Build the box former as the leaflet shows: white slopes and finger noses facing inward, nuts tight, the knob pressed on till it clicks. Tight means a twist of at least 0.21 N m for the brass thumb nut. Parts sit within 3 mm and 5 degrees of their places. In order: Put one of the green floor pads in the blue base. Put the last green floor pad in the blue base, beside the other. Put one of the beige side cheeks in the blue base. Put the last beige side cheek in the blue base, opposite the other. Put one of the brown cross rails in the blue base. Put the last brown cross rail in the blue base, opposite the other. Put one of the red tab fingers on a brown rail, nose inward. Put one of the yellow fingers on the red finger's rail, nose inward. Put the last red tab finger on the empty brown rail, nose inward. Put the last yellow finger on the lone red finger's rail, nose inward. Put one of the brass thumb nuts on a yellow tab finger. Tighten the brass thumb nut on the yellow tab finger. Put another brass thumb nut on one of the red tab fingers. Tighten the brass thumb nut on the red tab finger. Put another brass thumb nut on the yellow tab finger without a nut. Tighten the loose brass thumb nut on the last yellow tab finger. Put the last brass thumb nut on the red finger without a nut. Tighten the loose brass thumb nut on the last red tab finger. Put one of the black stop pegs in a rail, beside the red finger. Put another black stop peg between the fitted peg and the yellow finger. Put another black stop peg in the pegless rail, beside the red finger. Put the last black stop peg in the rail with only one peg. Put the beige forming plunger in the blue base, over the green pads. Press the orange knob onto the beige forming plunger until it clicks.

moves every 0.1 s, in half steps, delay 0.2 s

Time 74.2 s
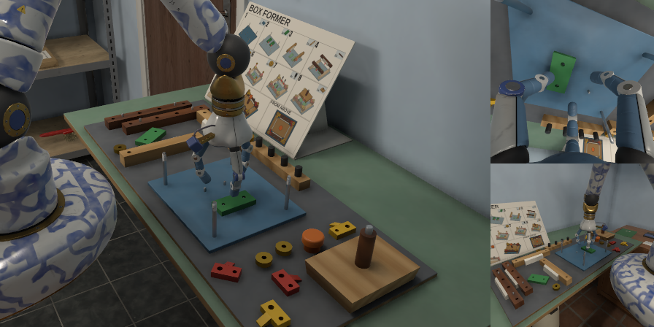C531 R493639462500600502470498595064t500460646i535520647m465521647e435518460

R468500547500578500500
R468500547500578500500
R468500547500580502500
R470500548500578502500e451526534
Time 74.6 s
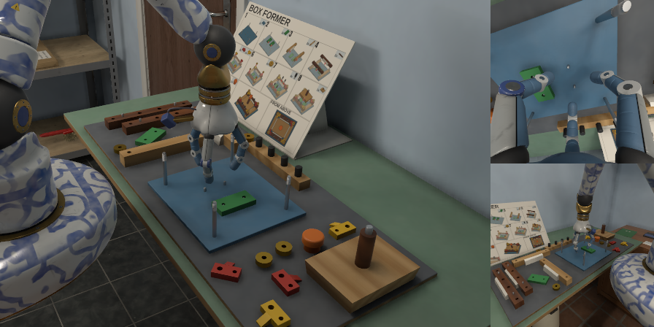C531 R485638474500600502535498594064t500460646i535520647m465521647e422523470

R470500548500578500500e449530534
R468502547500578500500e449528528
R468500547500578500500e452528524
R470500548500578500500e454528522
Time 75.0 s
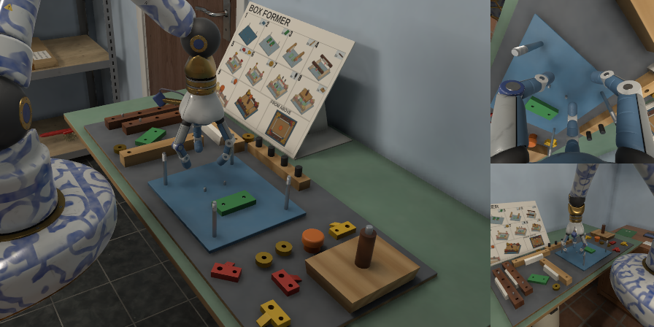C531 R478638485500600501581499558064t500460646i535520647m465521647e411529477

R468500547500578500500e454530520
R470500546502578500500e456532518
R468500547502578500500
R470500548500578500500
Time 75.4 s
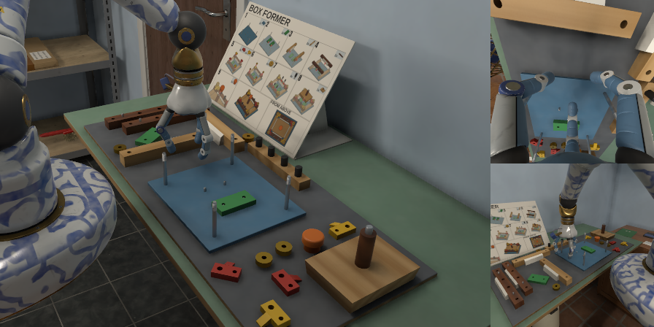C531 R471638495500600500600500503064t500460646i535520647m465521647e400535481

R470500548500578500500
R470500548502578500500e463534513
R468500547502580500500e463536511
R468500547500580500500e467534509
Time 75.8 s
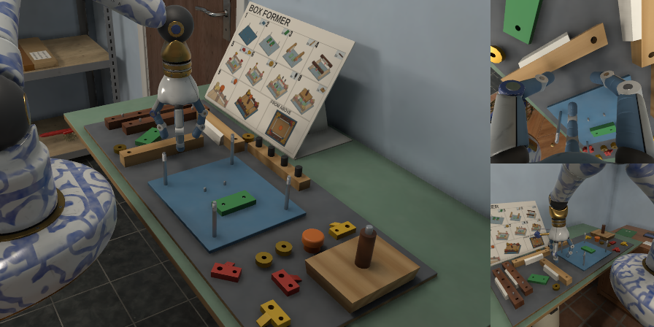C531 R464638506500600500585500447064t500460646i535520647m465521647e392542484

R468500547500578500500e471532508
R470500550502578500500e473530506
R470500550502578500500e475530506
R470502548502578500500e477530506
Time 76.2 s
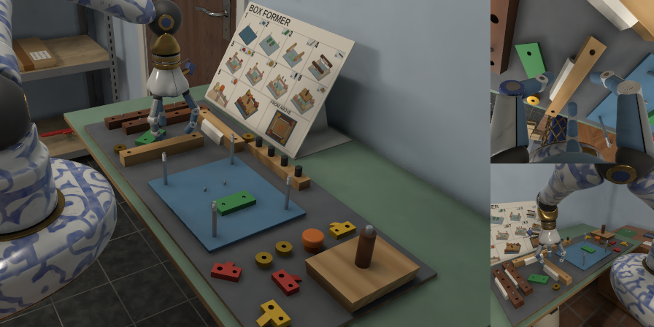C531 R457639516500600500541500409064t500460646i535520647m465521647e385550486

R470506548502576500500e481532506
R472512544500572500500
R477518536500558500500
R486526521502536500500
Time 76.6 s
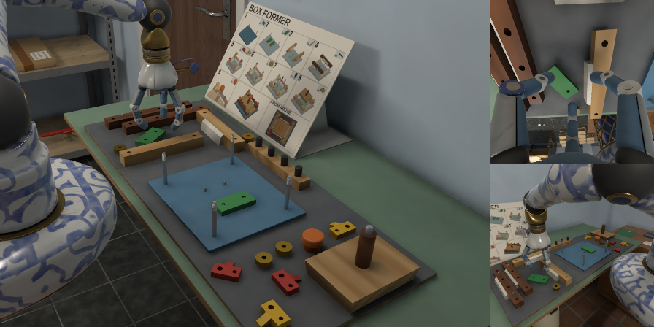C531 R451639525500600500492500400064t500460646i535520647m465521647e382555487

R493522507502516500500
R498510502500506500500
hold
R500500500
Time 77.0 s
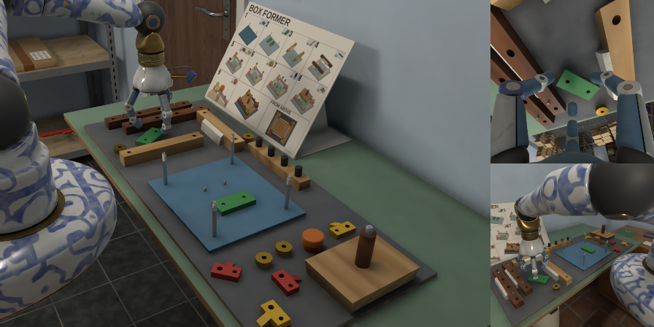C531 R447644530500600500462500407064t500460646i535520647m465521647e381560488

hold
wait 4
R496510500502498500500
R492522499
R494526499
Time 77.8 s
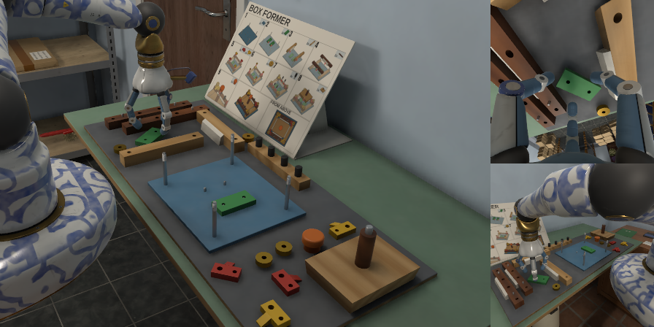C531 R447644530500600499462499408064t500460646i535520647m465521647e381560488

R498526500
R500516498
Re496512502
hold
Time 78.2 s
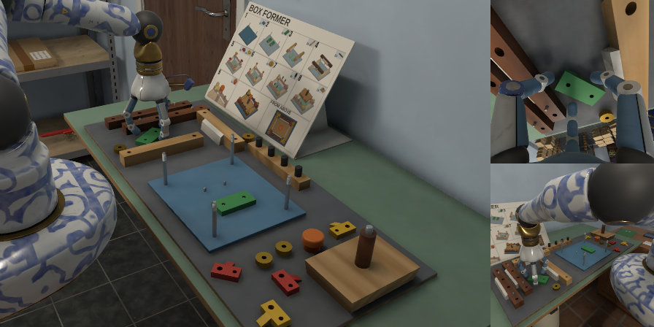C531 R446650530500600500462500407064t500460646i535520647m465521647e380562489

hold
R500500500t500509500i493496499m506496500
Ri494496500m505496500
Rt500508500i494496500m505496500
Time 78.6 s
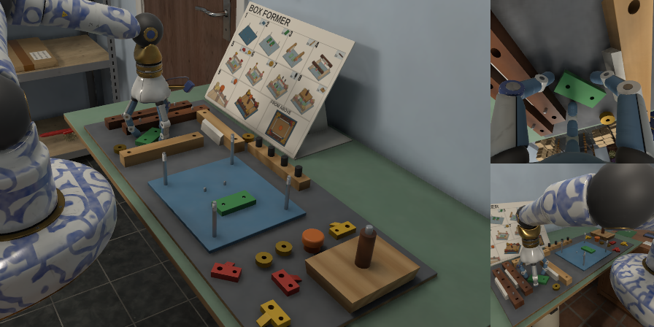C531 R446650530500600500462500407063t500461646i534520647m465521647e380564489

Ri494497500m506497500
Rm505497500
Rm504498500
Ri496498499m504498500
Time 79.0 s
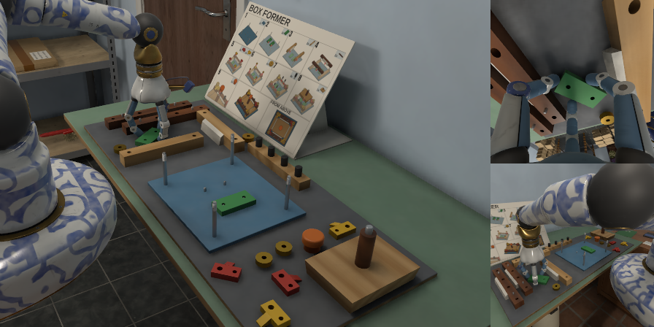C531 R446650530500600500462500407048t500469647i528516647m471516647e380564489

Ri494497499m506497499
Rt500501500i492496498m507497499
Ri492496498m508496498
Rt500502500i491497497m509497497
Rt500503499
R500498500
R500482498
R505462494
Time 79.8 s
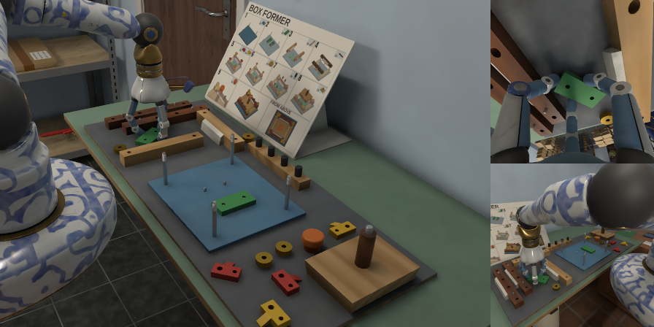C531 R446650530500600500462500407043t500469647i526514647m474514647e380564489

R516446479500506500500
R530442460500512500500
R545460442500518500500
R557478425498522500500e524482502
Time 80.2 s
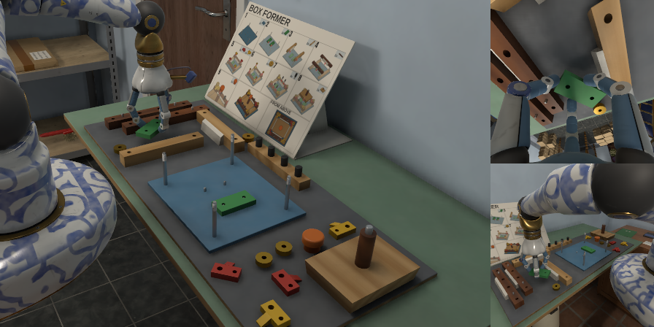C531 R449640526500600501458501409043t500469647i526514647m474514647e380557487

R561490419498524500500e530492507
R561492419498524500500e535492509
R561492419498524500500e541492510
R563492419500526500500e547494510
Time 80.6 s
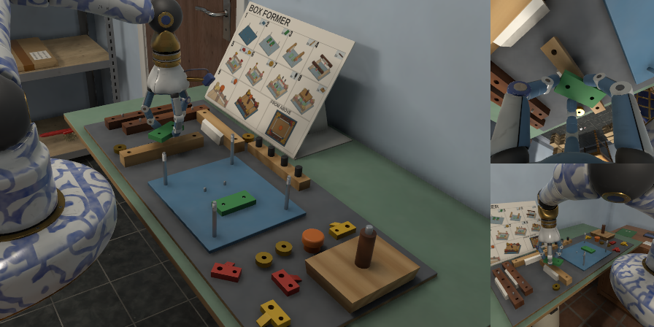C531 R460637511500600501445501416043t500469647i526514647m474514647e384554487

R563494419500526500500e553494509
R561494419498524500500e555496509
R561496419498524500500e562496507
R561504421498524500500e566502508
